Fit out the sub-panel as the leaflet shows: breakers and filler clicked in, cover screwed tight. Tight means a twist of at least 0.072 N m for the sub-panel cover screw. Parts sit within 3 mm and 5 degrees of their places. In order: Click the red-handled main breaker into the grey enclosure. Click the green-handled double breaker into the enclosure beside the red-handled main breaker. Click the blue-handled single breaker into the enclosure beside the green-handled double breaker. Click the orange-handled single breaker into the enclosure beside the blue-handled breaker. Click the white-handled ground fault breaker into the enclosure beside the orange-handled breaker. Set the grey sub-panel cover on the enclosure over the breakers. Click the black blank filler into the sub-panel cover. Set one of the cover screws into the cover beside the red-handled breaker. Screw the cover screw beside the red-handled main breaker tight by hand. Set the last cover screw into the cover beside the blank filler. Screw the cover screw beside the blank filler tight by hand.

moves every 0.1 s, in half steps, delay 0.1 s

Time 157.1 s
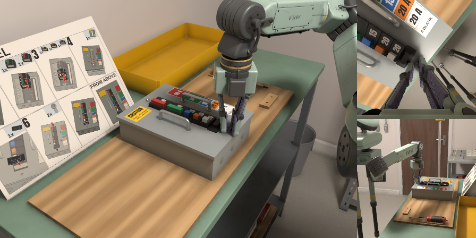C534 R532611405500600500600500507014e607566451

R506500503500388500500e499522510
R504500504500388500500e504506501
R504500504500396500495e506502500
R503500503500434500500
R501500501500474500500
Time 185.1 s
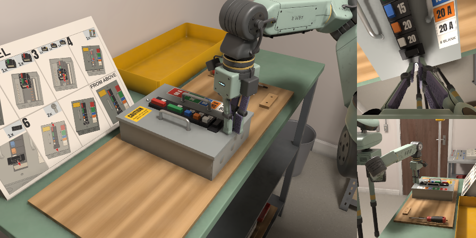C534 R533612405500600500584500554008e609566451

R493498499500612500500e492498500
R497498500500562500505e489510506
R500498500500478500500
R504500501500414500500
R506502503500392500500e479548521
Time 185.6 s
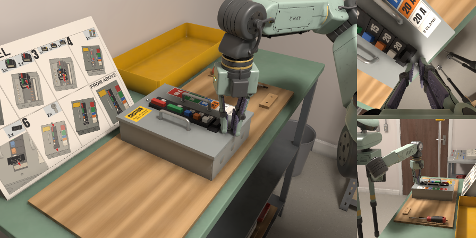C534 R532611405500600500599500517013e607567452

R506502503500388500500e493526510
R506500503500390500500e506502500
R503500503500414500495e511490494
R501500501500458500500
hold
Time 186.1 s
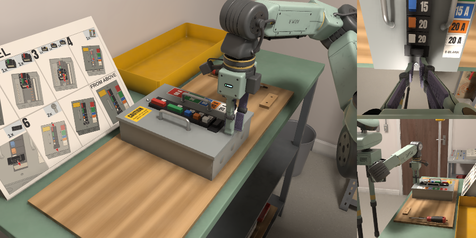C534 R533612405500600500550500587012e606573454

R500500500500498500500
R500500500501524501500
R497500497500568500500
R496500496500598500500e521444473
R494500497500612500500e507468484
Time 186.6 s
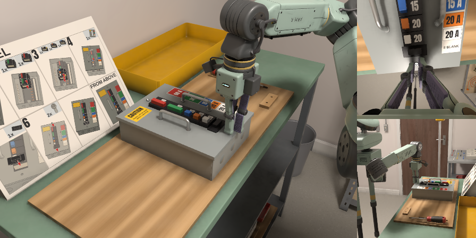C534 R533612405500600500573500568009e608569452

R494500500500610500500e497490494
R494500500500610500500e494496497
R496500501500562500504
R501498501500476500500e482534519
R504498501500414500500
